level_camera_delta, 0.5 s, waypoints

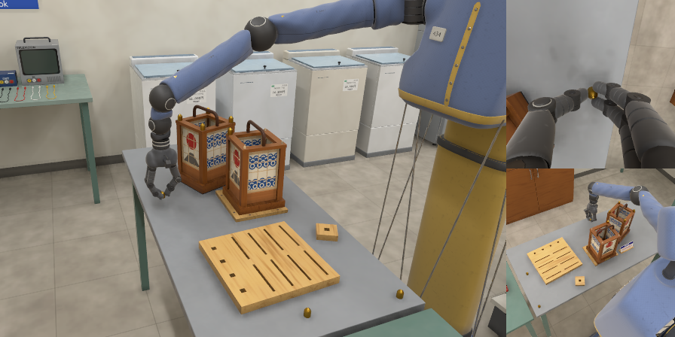R -301 767 1429, -1 100 0, -92 -1 -40, 5, tips 0 -15 176, 15 13 177, -15 12 177. Base. Camera 1620, 2 42 91, 100 -4 0

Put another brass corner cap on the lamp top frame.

R521341501500495500495t500507497i500493497m500494498 B500500500
